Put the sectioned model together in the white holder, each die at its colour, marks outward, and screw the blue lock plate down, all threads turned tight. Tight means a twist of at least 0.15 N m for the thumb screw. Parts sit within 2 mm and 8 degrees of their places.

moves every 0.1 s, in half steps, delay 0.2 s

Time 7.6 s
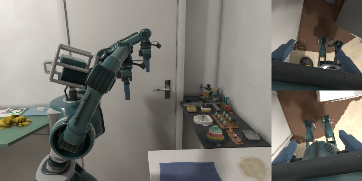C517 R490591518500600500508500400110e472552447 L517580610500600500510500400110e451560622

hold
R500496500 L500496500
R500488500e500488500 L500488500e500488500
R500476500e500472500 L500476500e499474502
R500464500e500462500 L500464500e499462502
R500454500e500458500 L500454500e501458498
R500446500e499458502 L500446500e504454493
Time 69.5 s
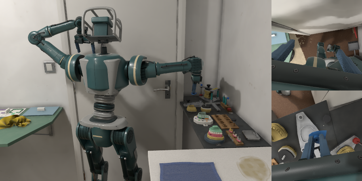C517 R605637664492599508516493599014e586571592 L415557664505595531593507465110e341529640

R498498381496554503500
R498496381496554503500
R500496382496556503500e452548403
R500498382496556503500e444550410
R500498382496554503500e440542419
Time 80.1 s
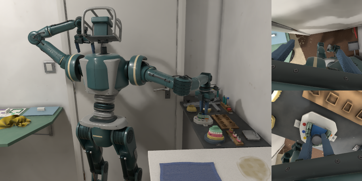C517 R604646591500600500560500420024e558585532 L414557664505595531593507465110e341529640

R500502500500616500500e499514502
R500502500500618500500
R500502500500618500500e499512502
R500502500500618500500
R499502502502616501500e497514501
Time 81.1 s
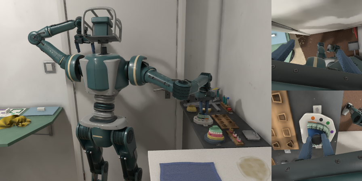C517 R603646591500600499400500492024e557591533 L414557664505595531593507465110e341529640

R501502503500618500500e498518504
R502502501500616500500e496516500
R502502501501616498500e496518503
R502502501500618500500
R502502501500618500500e496518503
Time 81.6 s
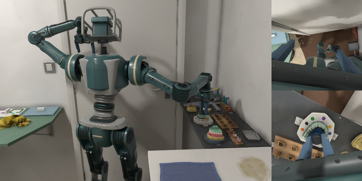C517 R603646591499600500447500585024e557594533 L414557664505595531593507465110e341529640

R502502501500616500500
R502502501501616498500
R502502501500618500500
R502502501500616500500
R502502501500616500500e498514504
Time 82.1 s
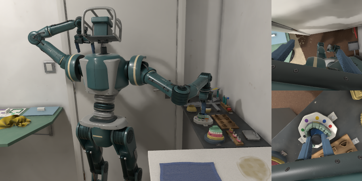C517 R603646591500600500552500585024e556598534 L414557664505595531593507465110e341529640

R500502500500616500500
R500502500500616500500e496520505
R500502500500608500500
R500502500500568500500
R500502500500524500500
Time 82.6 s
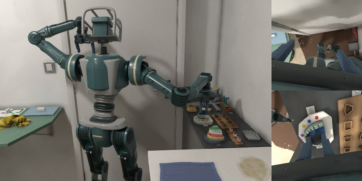C517 R603646592499600500600501492024e556601535 L414557664505595531593507465110e341529640

hold
hold
R500502500500498500510
hold
hold
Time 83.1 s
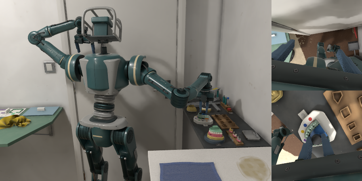C517 R603646592499600500593500462024e556602535 L414557664505595531593507465110e341529640

hold
R500500500500492500500e499506502
R500500500500454500500e500500500
R500498500500414500500
R500498500500396500500e504480495
